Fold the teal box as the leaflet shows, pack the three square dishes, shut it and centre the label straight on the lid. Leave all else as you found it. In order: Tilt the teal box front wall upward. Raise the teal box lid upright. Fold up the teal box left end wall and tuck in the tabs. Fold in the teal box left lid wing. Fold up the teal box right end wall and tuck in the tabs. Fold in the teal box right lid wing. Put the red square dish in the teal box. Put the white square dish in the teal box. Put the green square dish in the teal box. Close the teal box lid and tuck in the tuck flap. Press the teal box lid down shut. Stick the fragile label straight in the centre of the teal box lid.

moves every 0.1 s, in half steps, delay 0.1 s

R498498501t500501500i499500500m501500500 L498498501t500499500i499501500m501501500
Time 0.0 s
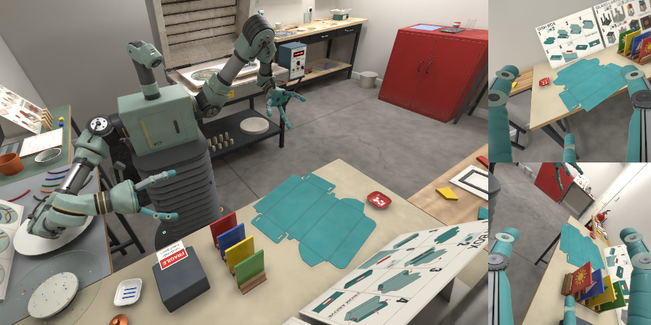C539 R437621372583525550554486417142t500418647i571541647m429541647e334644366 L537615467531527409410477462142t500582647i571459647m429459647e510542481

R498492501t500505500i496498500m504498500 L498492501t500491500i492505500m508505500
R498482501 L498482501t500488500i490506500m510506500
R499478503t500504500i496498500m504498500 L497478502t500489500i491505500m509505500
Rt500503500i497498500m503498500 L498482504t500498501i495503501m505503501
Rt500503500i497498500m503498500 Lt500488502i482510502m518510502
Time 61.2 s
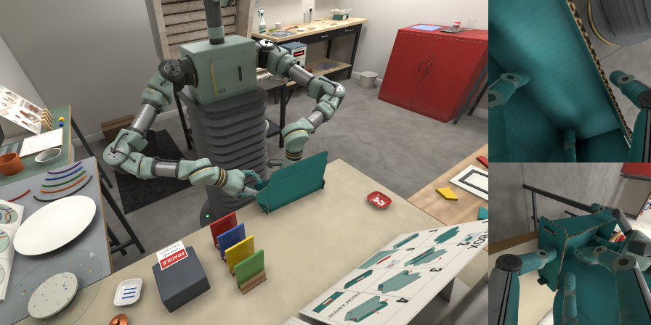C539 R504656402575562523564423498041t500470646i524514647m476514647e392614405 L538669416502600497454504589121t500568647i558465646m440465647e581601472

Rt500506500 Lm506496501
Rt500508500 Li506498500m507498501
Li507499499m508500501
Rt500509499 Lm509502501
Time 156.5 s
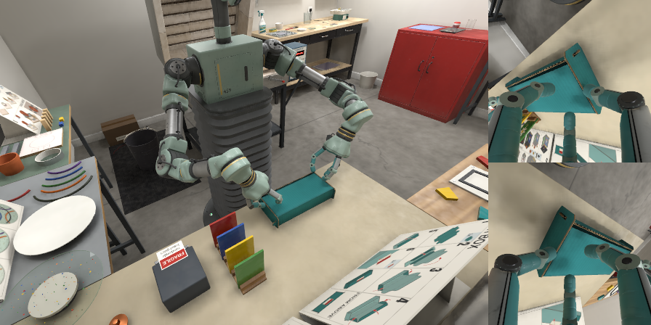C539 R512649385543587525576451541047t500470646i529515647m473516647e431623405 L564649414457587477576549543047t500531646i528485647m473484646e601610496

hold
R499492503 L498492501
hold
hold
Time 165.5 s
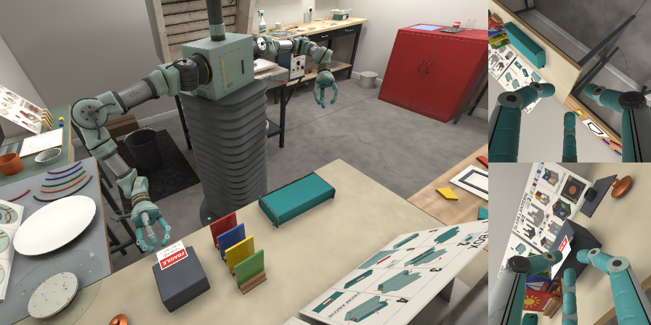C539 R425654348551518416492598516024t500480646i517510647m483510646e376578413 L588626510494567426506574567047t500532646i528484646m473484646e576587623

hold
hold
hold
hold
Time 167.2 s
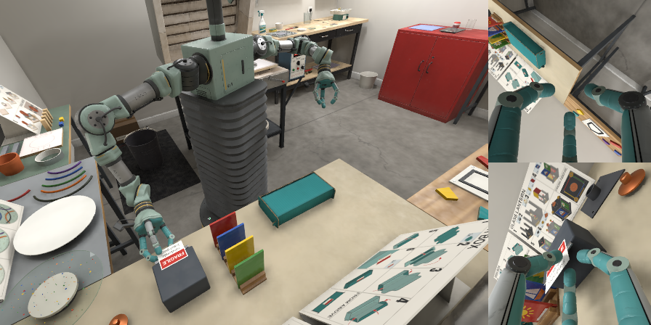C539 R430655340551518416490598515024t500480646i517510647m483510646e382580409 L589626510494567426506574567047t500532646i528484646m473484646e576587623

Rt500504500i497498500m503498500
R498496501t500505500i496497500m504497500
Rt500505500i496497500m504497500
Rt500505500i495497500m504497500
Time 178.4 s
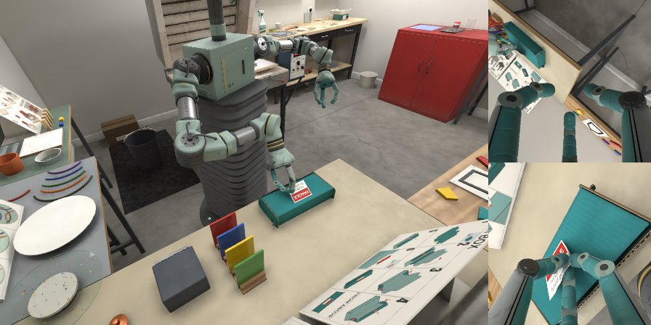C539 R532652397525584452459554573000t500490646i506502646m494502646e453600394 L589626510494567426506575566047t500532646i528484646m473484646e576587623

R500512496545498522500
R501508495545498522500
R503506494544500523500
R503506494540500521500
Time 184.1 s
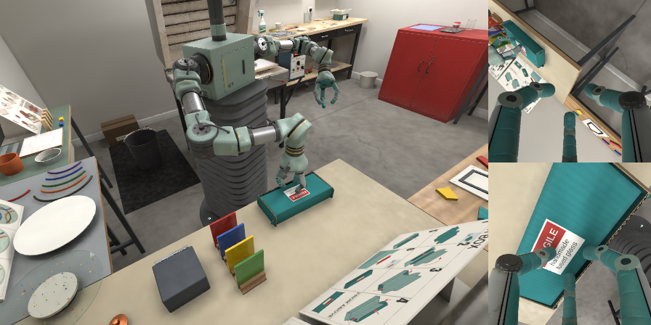C539 R535654404501600499452502587043t500470646i526515646m474515647e465594394 L589626511494567426506574566047t500532646i528484646m473484646e576587623

hold
Rt500499501
hold
hold
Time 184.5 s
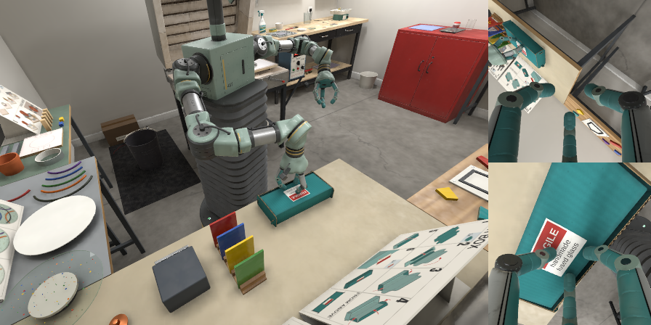C539 R535656404501600498452503588043t500471646i526515646m474515647e465595395 L589626511494567426506575566047t500532646i528484646m473484646e576587623

R497482502
R491462505500498500500t500498502
R467460526492492493500
R439472550479484484500t500500501
R421494567471478478500t500501499
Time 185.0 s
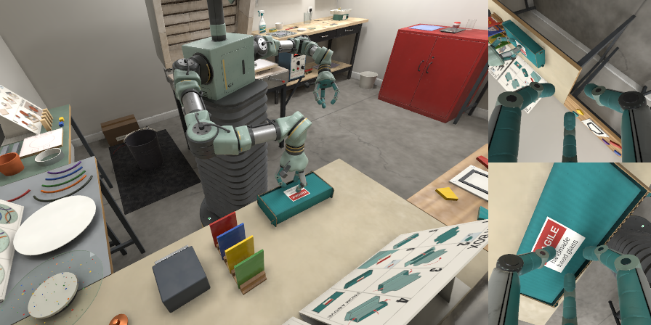C539 R535652404502600497451503587044t500470647i526515646m474515647e464592394 L589626510494567426506574567047t500532646i528484646m473484646e576587623

R421506567464474474500
R434510554463472473500
R449510539463472473500
R459506526463472473500
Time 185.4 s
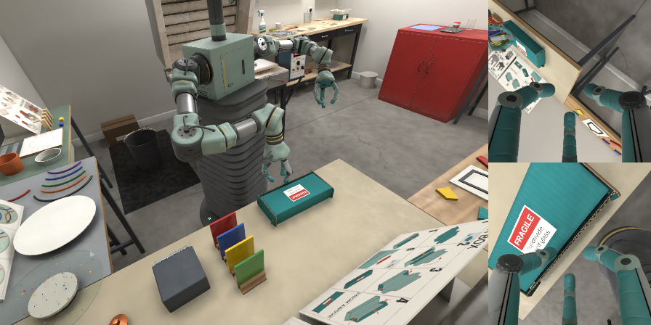C539 R524652414515597481442525578043t500471647i526515646m474515647e453594392 L589626511494567426506575566047t500532646i528484646m473484646e576587623

R463500517463470473500
R462484506469466474500
R455468494478460478500
R446440483488454484500
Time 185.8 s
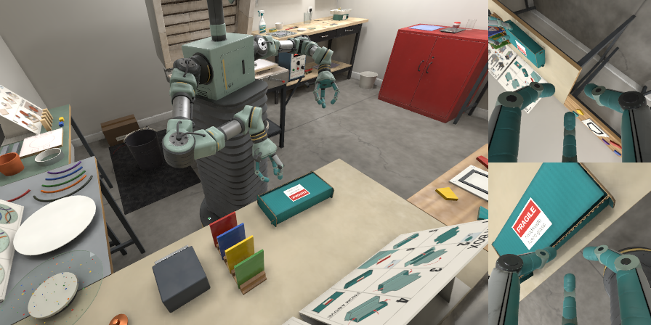C539 R519653416533588467436547561043t500471647i526515646m474515647e444599392 L589626510494567426506574566047t500532646i528484646m473484646e576587623

R438416476493450488500
R435388468497446490500
R437376467498448492500
R454398473499460494500
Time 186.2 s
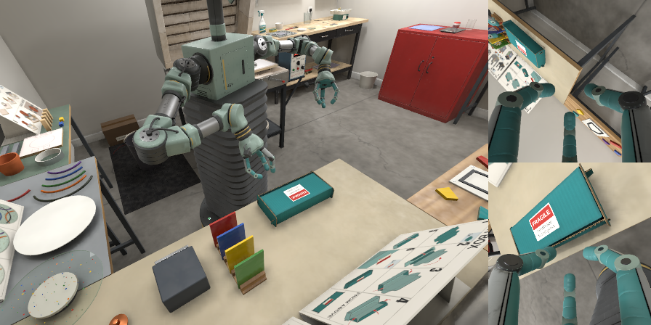C539 R512644414546584471429555544043t500471647i526515646m474515647e424592391 L589626510494567426506575566047t500532646i528484646m473484646e576587623

R473434486500476496500
hold
R497490499
hold
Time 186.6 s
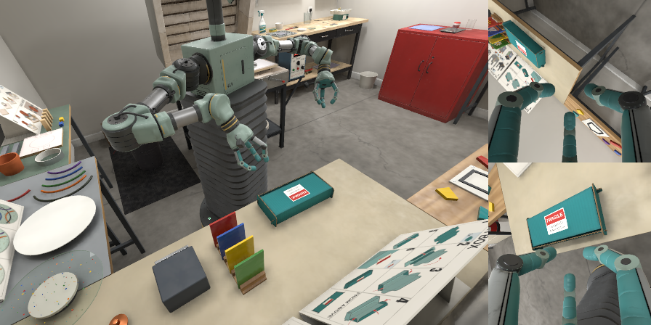C539 R505629410554582480423557528043t500471647i526515646m474515647e409582394 L588626510494567426506574566047t500532646i528484646m473484646e576587623

hold
hold
hold
hold
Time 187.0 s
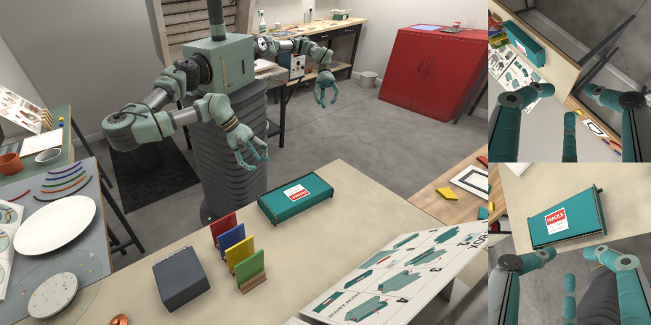C539 R505629410554582481423557528043t500471647i526515646m474515647e409582394 L589626510494567426506574567047t500532646i528484646m473484646e576587623

hold
hold
hold
hold
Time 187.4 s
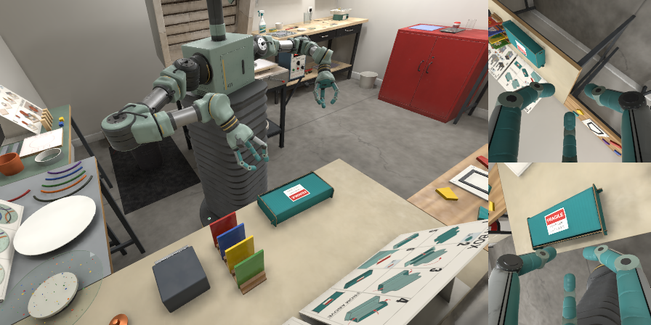C539 R505629410554582481423557528043t500471647i526515646m474515647e409582394 L589626510494567426506574567047t500532646i528484646m473484646e576587623

hold
hold
hold
hold
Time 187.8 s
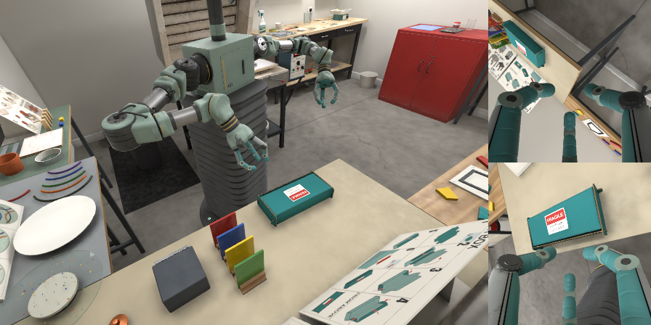C539 R505629410554582481423557528043t500471647i526515646m474515647e409582394 L589626510494567426506574566047t500532646i528484646m473484646e576587623

done
